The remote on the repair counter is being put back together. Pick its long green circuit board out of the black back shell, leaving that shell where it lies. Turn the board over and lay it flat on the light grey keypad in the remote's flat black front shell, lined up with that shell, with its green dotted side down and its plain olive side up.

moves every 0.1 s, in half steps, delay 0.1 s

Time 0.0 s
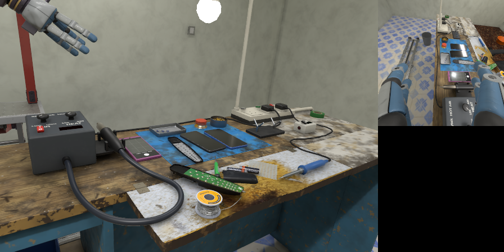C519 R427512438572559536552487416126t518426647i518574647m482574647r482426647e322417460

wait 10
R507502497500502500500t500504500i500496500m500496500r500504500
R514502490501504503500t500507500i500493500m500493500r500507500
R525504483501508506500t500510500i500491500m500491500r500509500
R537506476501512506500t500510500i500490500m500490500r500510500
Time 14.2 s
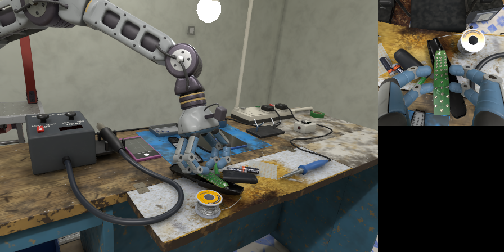C519 R516572379527591468424500435033t518475630i518524630m482524630r482476630e414487429

Rm500502500
hold
R500498500
R500490500t500497500i500504500m500504500r500497500
R500480500t500496500i500505500m500505500r500496500
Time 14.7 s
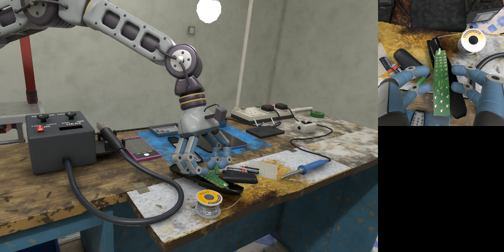C519 R516572379527591468424500435038t518473631i518526631m482527631r482473631e414488429

R500476500m500504500r500496500
R500478500
R499486502497494501500
R498496503496488502500
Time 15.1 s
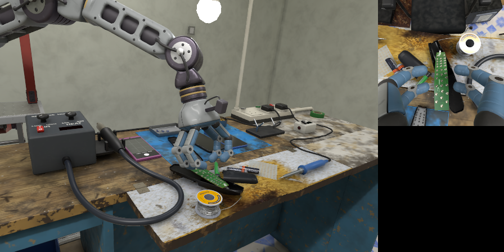C519 R516568379527591468424500435046t518469631i518531631m482531631r482469631e413485429

R495500504492476505500
R494500506490464505500
R492498509487454506500
R491500513483448508500
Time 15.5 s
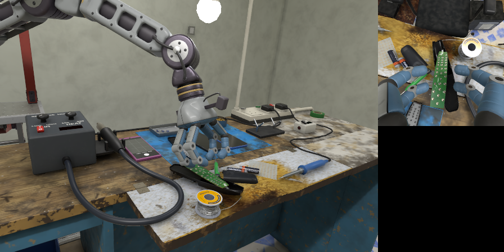C519 R515567379530590468436494423046t518469631i518531631m482531631r482469631e412481430

R489498517480442509500
R489500521480438509500
R488500523482438510500
R487500525482438510500
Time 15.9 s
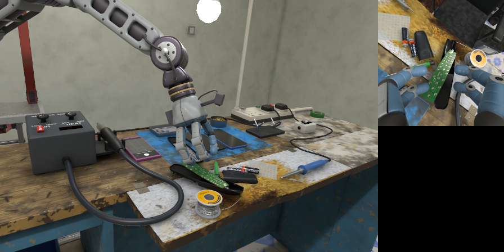C519 R513567383538588470473480406046t518469631i518531631m482531631r482469631e408474431

R487502525483440508500
R487502525483444508500
R488502523486452507500
R489500521487458506500
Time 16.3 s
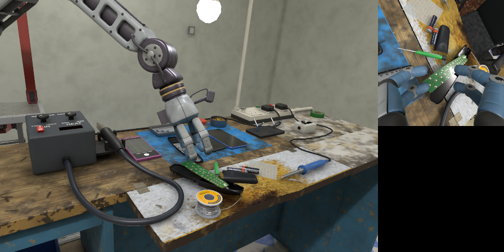C519 R511567389544587477517467407046t518469631i518531631m482531631r482469631e405468431

R491502513491470503500
R495502508495482504500
R497500505499492502500
R501500503500496500500
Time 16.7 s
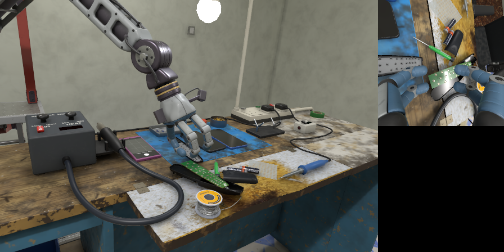C519 R509568392546587481539461416046t518469631i518531631m482531631r482469631e403465432

R500500500
hold
hold
hold
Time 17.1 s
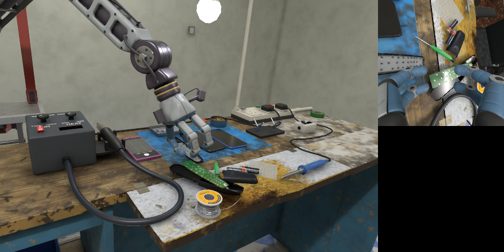C519 R509568392546587482540461417046t518469631i518531631m482531631r482469631e403465432

R498506499500508500500
R499514497500518500500
R498524496501526498500
R497526493501532498500
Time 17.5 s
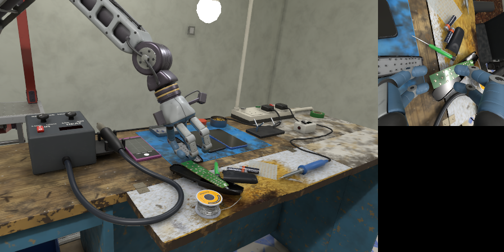C519 R509570392545587478533461414046t518469631i518531631m482531631r482469631e404466432

R499524494501530498500
R502518494501524498500
R506510487500516500500
R512504482498510499500
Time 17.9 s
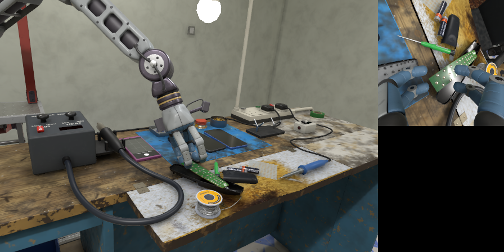C519 R508574390541587471515462409046t518469631i518531631m482531631r482469631e406469434

R515502481500506500500
R514500483499504502500i500498500m500498500r500502500
R508498491493504500500t500503500i500495500m500495500r500504500
R503496502487504499500r500505500
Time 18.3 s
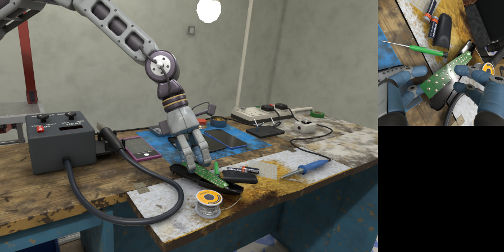C519 R511574386539586468511461409046t518469631i518530631m482531631r482469631e408473432

R499494509481506500500t500504500i500495500m500495500r500505500
R497494508478506500500t500505500i500495500m500495500r500505500
R499492509478504498500i500495500m500495500r500505500
R500494507476502496500t500503500i500495500m500495500r500505500
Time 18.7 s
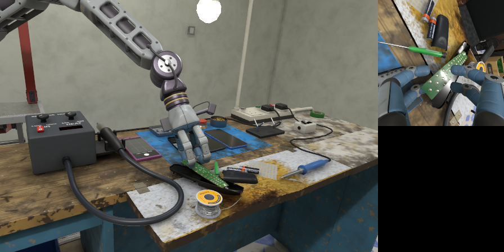C519 R511573387538581455508449414033t518475631i518524631m482524631r482475631e409473436

R502494508474502495500t500503500i500495500m500495500r500505500
R500494507474500495500t500503500i500495500m500495500r500505500
R500496507477500495500t500503500i500495500m500495500r500505500
R500496507477500495500t500504500i500495500m500495500r500505500
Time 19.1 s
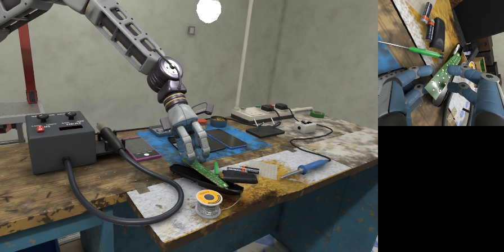C519 R511571388540570441505434425024t518478631i518518631m482518631r482481631e410472441

R500498507479500496500t500504500i500495500m500495500r500505500
R500498507482498495500t500504500i500495500m500495500r500505500
R501500506483498496500t500504500i500495500m500495500r500505500
R500500504485500497500t500504500i500495500m500495500r500505500
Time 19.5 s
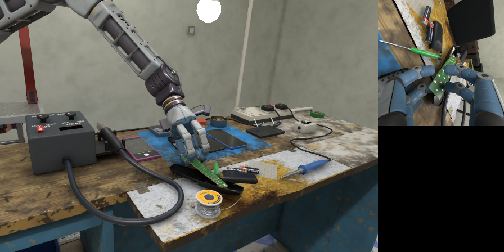C519 R511570389543560432503424435013t518483631i518512631m482512631r482487631e412473445

R501502506489500498500t500505500i500495500m500495500r500506500
R501500506494500498500t500505500i500495500m500495500r500506500
Rt500505500i500495500m500498500r500503500
R500496500497500501500t500505500i500497500m500500499r500500499
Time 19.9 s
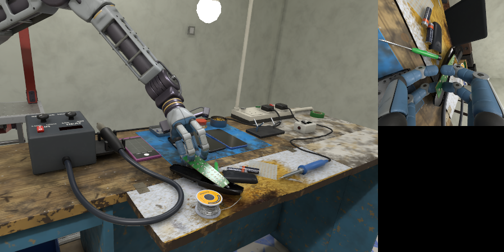C519 R511571390544554428502420440001t518489631i518506631m482509632r482492632e413475447

R502492497496498502500t500505500
R505486496492494505500t500500499i500499499m500498499r500502498
R508478495487492509500t500501498i500496498m500495498r500506498
R508472495484490511500i500496497
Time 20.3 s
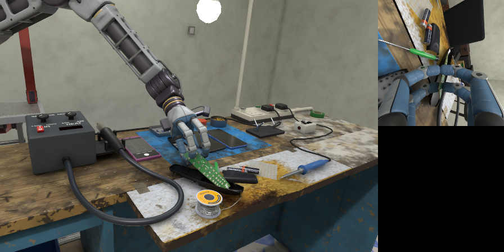C519 R512568390544552427506417444000t518492631i518505631m482508631r482492631e413475447

R508470495482490510500i500496498
R505470496485490509500r500504498
R500468500491492511500
R495466504497494512500
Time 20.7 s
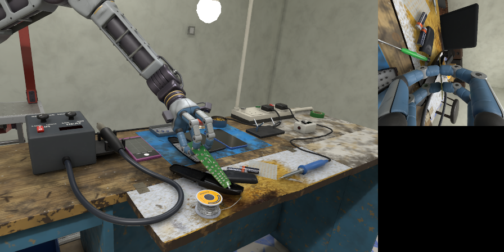C519 R514562389546547425516412455000t518492631i518504630m482508631r482494631e412473448

R493466510500496512500
R492468512501496510500
R492474512500496507500
R493480507501498506500
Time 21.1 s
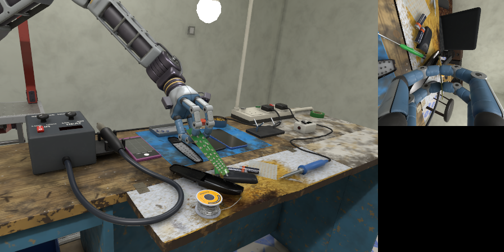C519 R512555391545550426525414456000t518492631i518504630m482508631r482494631e409468449

Ri500497498
R499496502
Rt500501499
hold
Ri500498499
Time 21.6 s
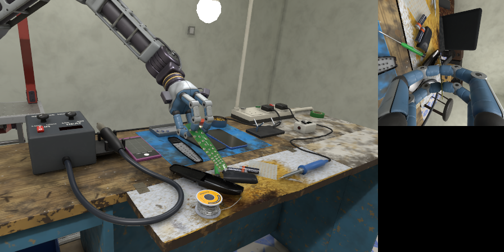C519 R511553392544552427527414456000t518491631i518504630m482508631r482494631e408465449

R500500500498498503500
R497496508490488515500
R494492517480476530500
R490488530469460549500
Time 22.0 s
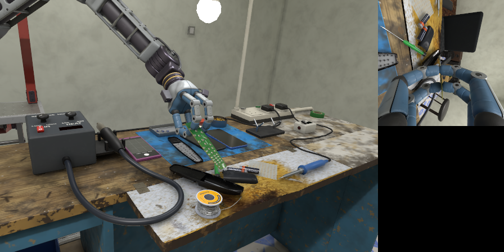C519 R511552393545551427536415462000t518491630i518504630m482508631r482494631e407465449

R486490536458448566500
R482490539451442573500
R479496536448440576500
R479500536446438577500
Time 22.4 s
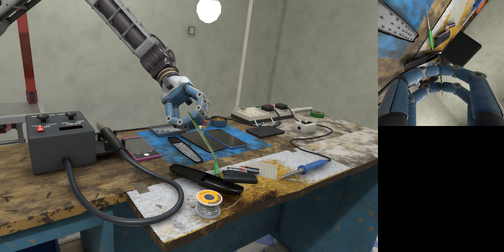C519 R508550400548551428578439509000t518491630i518504630m482508631r482494631e404460453

R476506537445438579500
R476506534443438577500
R477504535444436576500
R479504532447440571500
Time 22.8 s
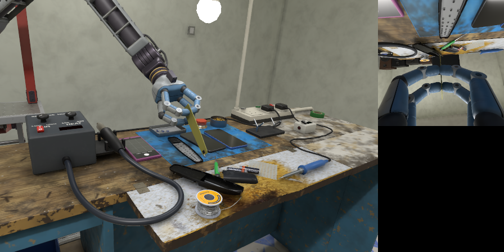C519 R503551408552550431579502561000t518491630i518504630m482508631r482494631e401456456

R483502527449446565500
R487506525449450560500
R488508526450452556500
R491510525454454553500
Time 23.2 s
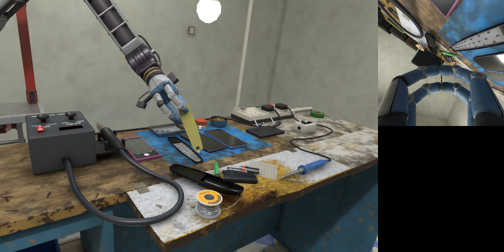C519 R500552414555550434536557573000t518491630i518504630m482508631r482494631e399453459

R492512523456456550500
R493512522461460546500
R495510518466466538500
R497508512475476527500
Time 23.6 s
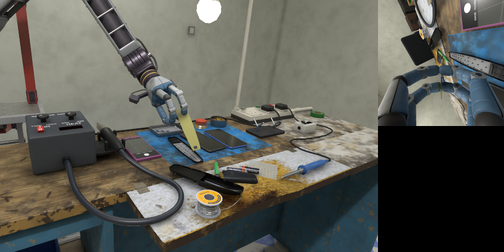C519 R498554419558550436490583555000t518491630i518504630m482508631r482494631e399452461

R499506509485486516500
R501502506495494508500
R501500503498498503500
hold
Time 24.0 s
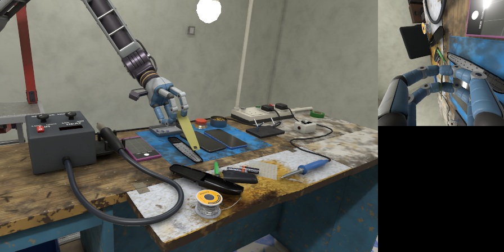C519 R498555421559551437475586546000t518491630i518504630m482508631r482494631e399453461

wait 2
R501502498
R501512498497500498500
R503524499492500495500
R504534500488500492500
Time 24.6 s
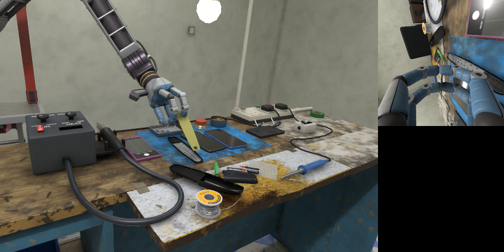C519 R498556421559549436476586544000t518491630i518504630m482508631r482494631e399453462

R504536500488500492500
R502528501492500495500
R500520500493500496500
R500514500495500497500
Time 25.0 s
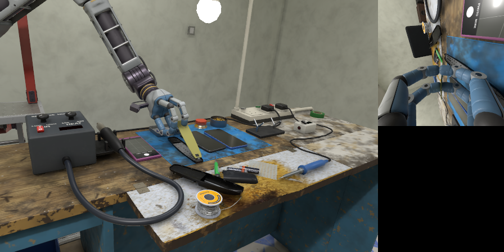C519 R499563421561542433480590538000t518491630i518504630m482508631r482494631e405460463

R499514502
R500512504502500508500t500501499
R500514504506500516500
R498508503509500523500
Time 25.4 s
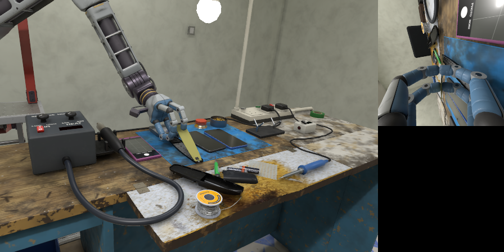C519 R499566421561541432479591536000t518491630i518504630m482508631r482494631e406462463

R499508502512500526500
R501504503516504522500t500499499i500502499m500499498r500500498
R502502501518508516500t500495500i500508500m500504499r500494499
R500498500517508514500t500492501i500512501m500508500r500491500
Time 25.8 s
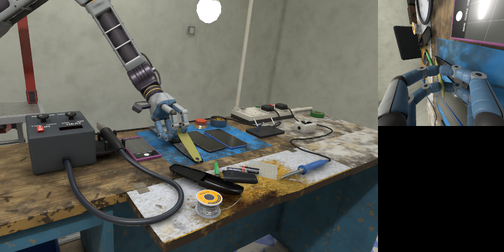C519 R498568422552556435465583544000t518491630i518505630m482508631r482493631e405460462

R500500500516508513500i500511501m500508500r500491501
R500500500516508513500t500497500i500506500
R500500500517510514500t500501500i500501500m500501500r500499500
R500498500520512513500t500498500i500502500m500502500r500498500
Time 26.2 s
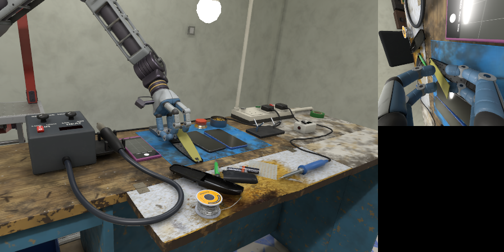C519 R498568422542568440461573556017t518483631i518516631m482516631r482484631e404459461

R499500502521514511500t500495500i500505500m500505500r500495500
R497502501520512510500
R497502501515510510500
R499500502508506505500
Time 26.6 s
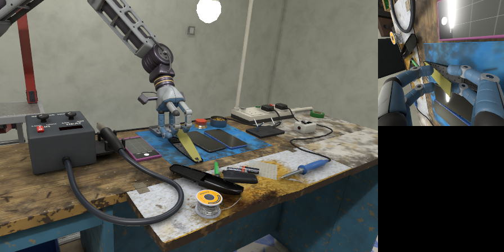C519 R497569422531579447461561569025t518479631i518520631m482520631r482480631e404460459

hold
hold
hold
R497502501503500502500t500498500i500503500m500502500r500497500
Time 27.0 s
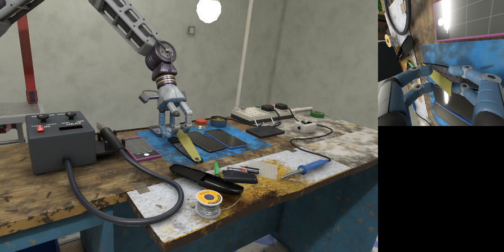C519 R497569423527582450461557572027t518479631i518521631m482521631r482479631e405460458

R496502502508500505500t500495500i500505500m500505500r500495500
R496504502512500508500t500496500
R498506503515500507500t500501500i500500499m500501500r500500499
R499508502515500507500t500498500i500502500m500502500r500498500
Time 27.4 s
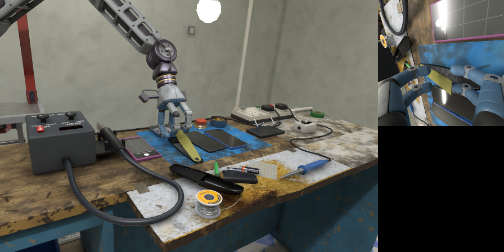C519 R496569423525585454459552575035t518475631i518525631m482525631r482475631e405460457

R500508500513500506500t500495500i500505500m500504500r500495500
R500510500510500507500
R500510500508500505500m500503500
R500512500509500504500
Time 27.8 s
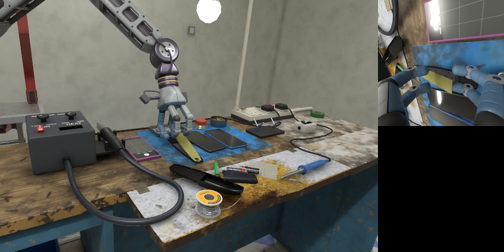C519 R496571424520590462457543579042t518471631i518529630m482528631r482471631e405461455

R500510500508500503500
R500510500
R498508503503500502500
R497504505
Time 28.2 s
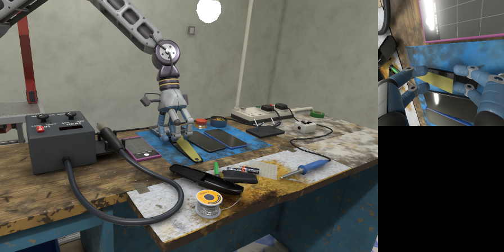C519 R496574424518592466456538581044t518470631i518530630m482530631r482470631e406463453

R495500508
R495500511
R496500509
hold
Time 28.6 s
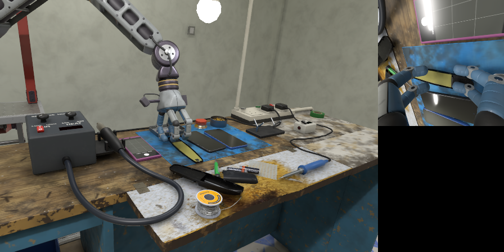C519 R495574426518593467456537582044t518470631i518530630m482530631r482470631e406463454

hold
hold
hold
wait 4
R500488500498496499500
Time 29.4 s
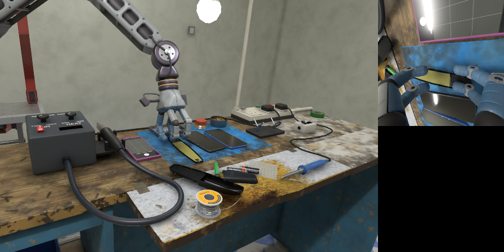C519 R495574426518593467456537582044t518470631i518530630m482530631r482470631e406462454

R500476500497492498500
R499462502495488497500
R497458501493488496500m500501500
R492452505493488496500t500496503i500504503m500504503r500496503
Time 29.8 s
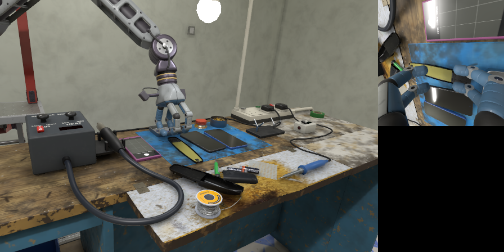C519 R495568426522592466452540578044t518470631i518530630m482530631r482470631e404459454

R486452507495488497500t500493507i500507507m500508507r500493507
R476446511495488497500t500491510i500510511m500510511r500490511
R466446512495488497500t500491512i500510513m500510512r500491512
R460444514495488497500t500491509i500510509m500510509r500490509
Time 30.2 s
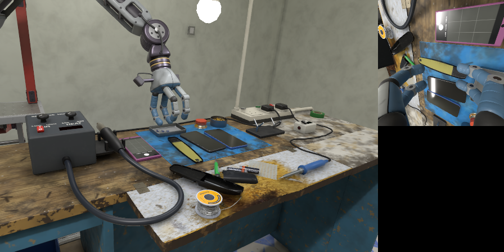C519 R491557428527589464446545571063t518461640i518540640m482540640r482460640e397451456

R459446516495488497500t500490504i500510504m500510504r500490504
R459450516495490497500t500490501i500510501m500510501r500489501
R462460514497492498500t500488500i500511500m500510500r500489500
R472470510498494499500t500488500i500511500m500511500r500489500
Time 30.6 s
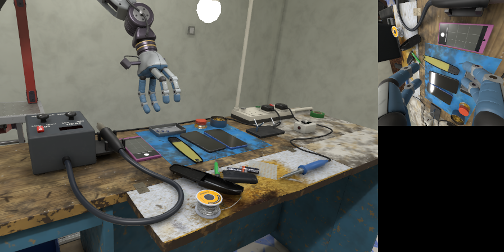C519 R483546431533587464442549565089t518448647i518553647m482553647r482447647e385440458

R482480505498496499500t500488500i500511500m500511500r500489500
R492490502t500489500i500511500m500511500r500489500
Rt500489500i500511500m500511500r500489500
Rt500492500i500509500m500509500r500491500
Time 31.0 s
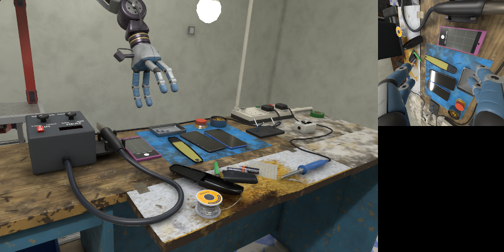C519 R479543432535587464441550563119t518432647i518567647m482567647r482433647e379435459

hold
Ri500501500
hold
hold
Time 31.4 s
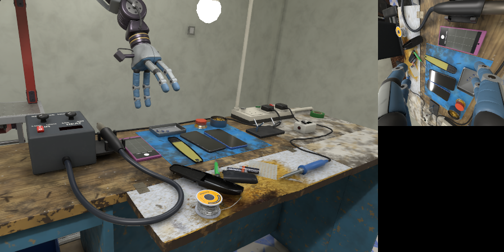C519 R479543432534587464441550563126t518426647i518574647m482575647r482426647e379435459

hold
hold
hold
hold
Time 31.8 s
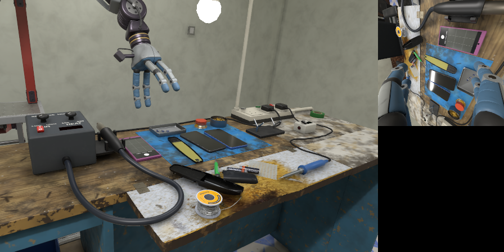C519 R479543432534587464441550563126t518426647i518574647m482574647r482426647e379436459

hold
hold
hold
hold
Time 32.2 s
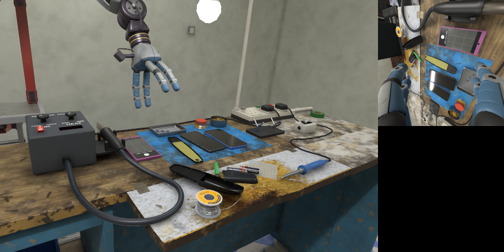C519 R479543432534587464441550563126t518426647i518574647m482574647r482426647e379436459

done
